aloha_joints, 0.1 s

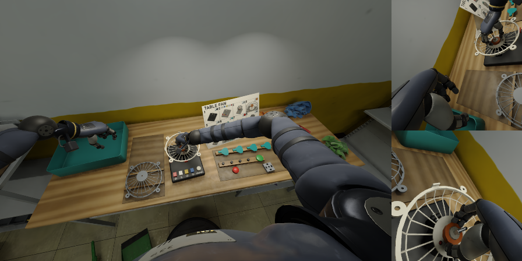R joints 68 23 -110 81 33 -33 61, 561 -27 105, 2 0 -100, 83 56 2, 38, tips 15 20 125, 24 72 126, 6 72 126, -10 40 66, -22 39 59. L joints 65 70 -73 105 86 -48 -18, 530 299 304, 6 6 -100, -68 74 0, 26, tips 15 -19 124, 15 -76 125, 6 -44 74, -10 -40 66, -21 -39 60. Torso joints 880. Camera 125 -16 786, 62 -13 -77, -21 -98 0
[1.129, 1.223, -1.279, 1.824, 1.501, -0.843, -0.311, 0.27, 0.015, -0.019, 0.124, 0.015, -0.076, 0.125, 0.006, -0.044, 0.074, -0.010, -0.040, 0.066, -0.021, -0.039, 0.060, 1.191, 0.396, -1.920, 1.417, 0.576, -0.582, 1.065, 0.39, 0.015, 0.020, 0.125, 0.024, 0.072, 0.126, 0.006, 0.072, 0.126, -0.010, 0.040, 0.066, -0.022, 0.039, 0.059, 0.880]

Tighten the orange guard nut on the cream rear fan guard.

[1.129, 1.223, -1.279, 1.824, 1.502, -0.843, -0.311, 0.27, 0.015, -0.019, 0.124, 0.015, -0.076, 0.125, 0.006, -0.044, 0.074, -0.010, -0.041, 0.066, -0.021, -0.039, 0.060, 1.150, 0.393, -1.865, 1.436, 0.507, -0.686, 1.163, 0.22, 0.017, 0.045, 0.118, 0.022, 0.061, 0.123, 0.006, 0.062, 0.122, -0.010, 0.040, 0.063, -0.021, 0.039, 0.057, 0.880]
